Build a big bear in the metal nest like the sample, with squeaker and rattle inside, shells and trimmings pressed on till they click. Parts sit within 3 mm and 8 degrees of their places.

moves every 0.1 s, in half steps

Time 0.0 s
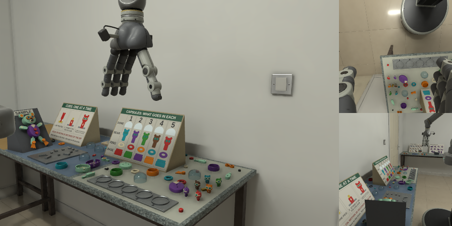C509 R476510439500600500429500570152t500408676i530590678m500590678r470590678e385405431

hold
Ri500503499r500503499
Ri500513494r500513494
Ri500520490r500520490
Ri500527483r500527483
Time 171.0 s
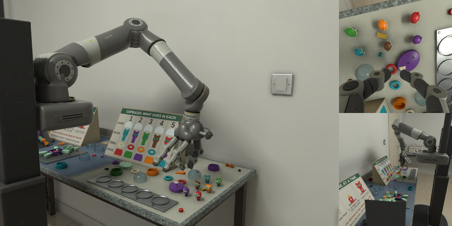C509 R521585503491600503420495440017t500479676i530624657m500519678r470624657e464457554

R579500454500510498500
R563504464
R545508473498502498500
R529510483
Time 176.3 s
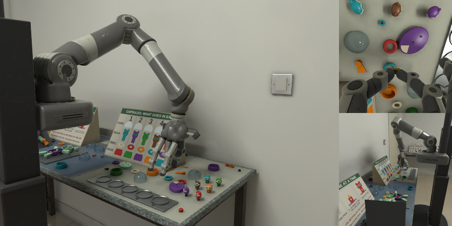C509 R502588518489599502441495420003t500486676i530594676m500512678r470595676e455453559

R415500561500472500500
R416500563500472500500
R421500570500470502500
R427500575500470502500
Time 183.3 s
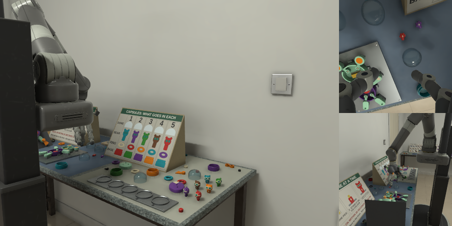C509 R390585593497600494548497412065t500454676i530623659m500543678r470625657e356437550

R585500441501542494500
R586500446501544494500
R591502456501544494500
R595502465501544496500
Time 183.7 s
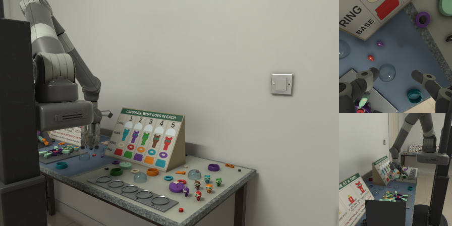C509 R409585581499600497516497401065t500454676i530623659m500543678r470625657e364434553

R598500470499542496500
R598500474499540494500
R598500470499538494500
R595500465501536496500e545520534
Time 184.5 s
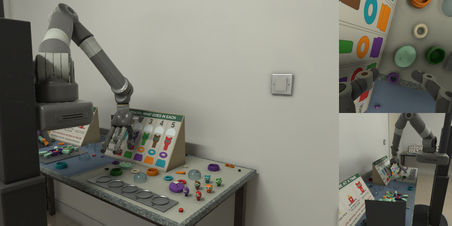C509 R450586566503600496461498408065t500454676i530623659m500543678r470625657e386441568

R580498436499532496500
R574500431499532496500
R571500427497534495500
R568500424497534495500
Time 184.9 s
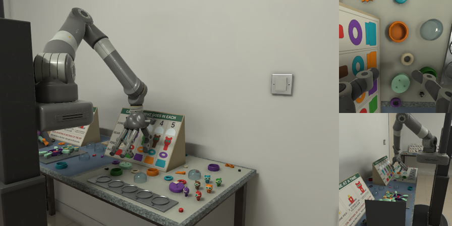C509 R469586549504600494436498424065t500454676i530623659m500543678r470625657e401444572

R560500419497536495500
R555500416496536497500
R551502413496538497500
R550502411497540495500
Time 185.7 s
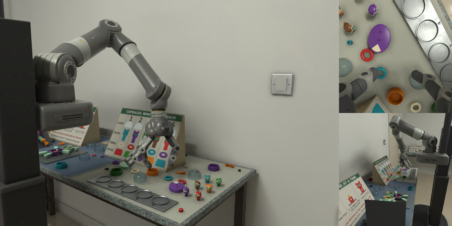C509 R495586511503599486403499476065t500454676i530623659m500543678r470625657e435456573

R567502442496536497500
R556504455496530499500
R542508469496520499500
R528510478498512498500
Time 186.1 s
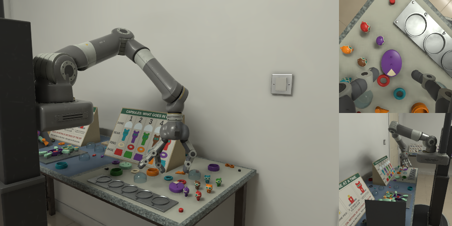C509 R507587501499599483400499499065t500454676i530623659m500543678r470625657e448465570

R512510490500506498500
R503510496
R500508500
hold
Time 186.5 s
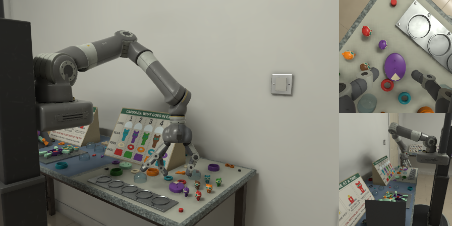C509 R509589499499599483400500502065t500454676i530623659m500543678r470625657e451467570

hold
hold
R498512500500496500500
R498528500500494500500
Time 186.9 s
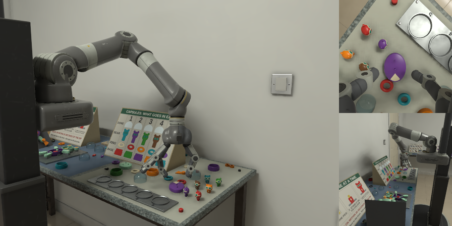C509 R509591499500599483400500500065t500454676i530623659m500543678r470625657e451468570

R498538500498492500500
R500540502498492500500
R500534502500496500500
R500526500
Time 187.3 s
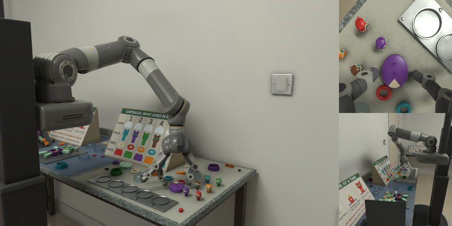C509 R509599499500598482400500496065t500454676i530623659m500543678r470625657e453473570

R500518500
R500510500
hold
hold
Rt500504500i500502498m500496500
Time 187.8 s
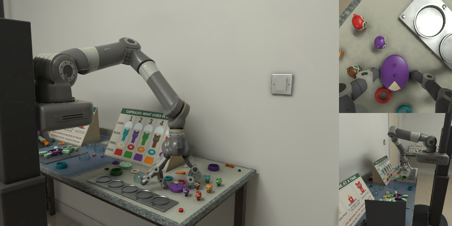C509 R509602500500598482400500496065t500454676i530623659m500543678r470625657e454475570

Rt500505500m500495500
Rt500505500m500495500
Rt500505500m500495500
Rt500505500m500495500
Rt500501500m500498500
Rt500502500i500499500m500495499r500498502
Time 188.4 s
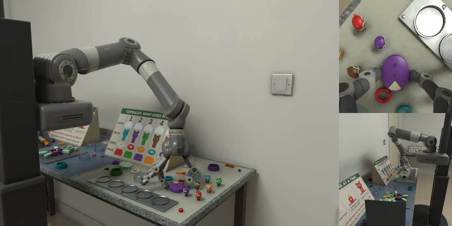C509 R509601500500598482400500496055t500460676i530622659m500538679r470625657e454475570

R500498500i500498502r500495504
R500496500t500503500i500497502m500494499r500494505
R500494500t500504499i500499501r500495504
R500492500r500494505
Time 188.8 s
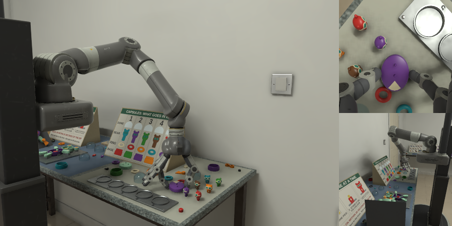C509 R509601500500598482400500496054t500459676i530616665m500537678r470619662e454474570

R500486500
R500480500
R500476500i500499500r500499500
R500476500i500499500r500501499
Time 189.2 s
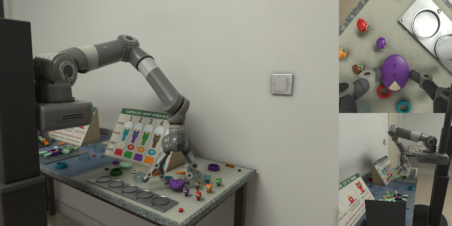C509 R509597499501598482400500496054t500460676i530617664m500537678r470614666e453471570

R500482500r500500499
R500486500i500495503r500497502
R500492500e495500503
Re497504504
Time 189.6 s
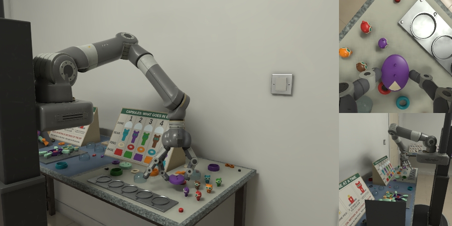C509 R509593499501598482400500496054t500460676i530612666m500537678r470612667e451469570

hold
hold
R500486500500498500500
R498470502
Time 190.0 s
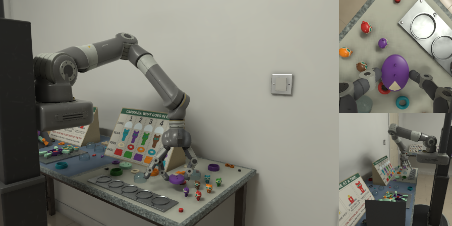C509 R509592500501598482400500495054t500460676i530611667m500537678r470611667e451469570

R493452503500494500500
R487440508500488500500
R472434520500472500500
R457436529500454500500
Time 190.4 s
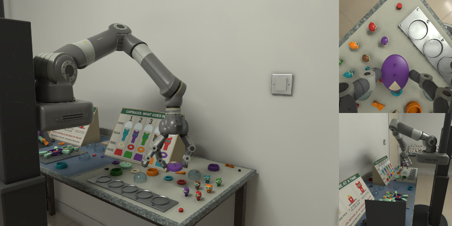C509 R505580502503598483401500483054t500460676i530611667m500537678r470611667e442457570

R448454534500446500500
R447476536500442502500
R453492539500442502500
R457498539500442500500
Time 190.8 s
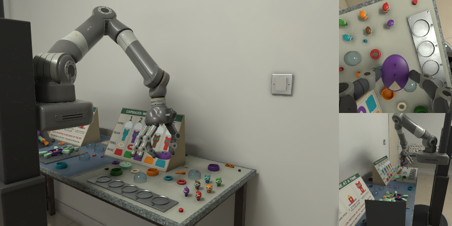C509 R494573510510599486418500443054t500460676i530611667m500537678r470611667e427441566

R462500542500442500500
R470500546500444502500
R476500549500444502500
R477500551500444500500
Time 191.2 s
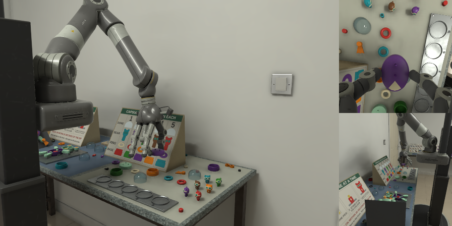C509 R487573520515599491451499413054t500460676i530611667m500537678r470611667e420431559

R475500555502442500500
R472500556502442500500
R470500558500444500500
R465500561500444500500
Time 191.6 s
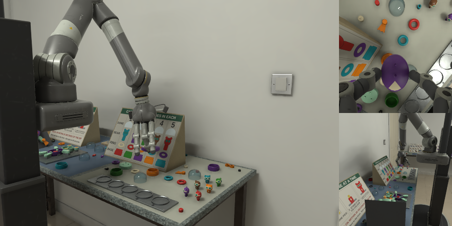C509 R481573533517598499495500400054t500460676i530611667m500537678r470611667e416423552

R461500562502442500500e482478475
R457500562502442500500e482480477
R453498561500442500500e484480475
R449498562500442500500
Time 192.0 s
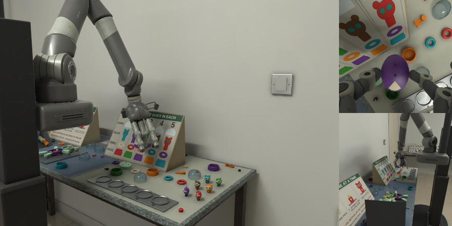C509 R471573547516598506539500408054t500460676i530611667m500537678r470611667e412419547

R443500561502442502500
R437500558502444502500
R433498558502444500500
R430498555502442500500
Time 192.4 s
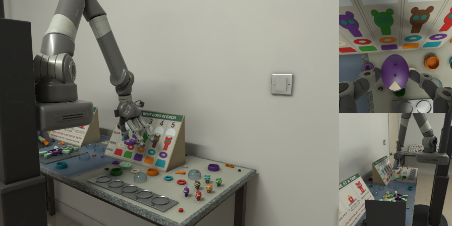C509 R457573561512598513575500434054t500460676i530611667m500537678r470611667e408415542

R427500548500442500500
R423500546500442502500
R422500542502444502500
R421500535502444500500
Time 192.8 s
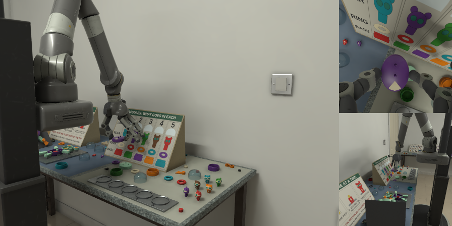C509 R442573570506599516595500469054t500460676i530611667m500537678r470611667e404414540

R422498529500442500500
R420498527500442502500e474498496
R421500521500442502500
R424500516500442502500
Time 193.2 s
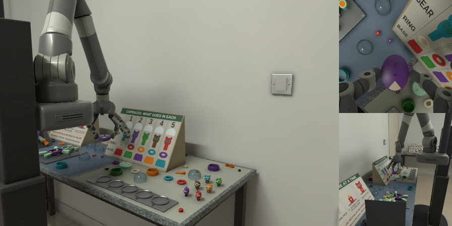C509 R422573577497599517598499520054t500460676i530611667m500537678r470611667e399413539

R429498512502444502500
R432500509502442502500
R434500507500442500500
R435500503500442500500
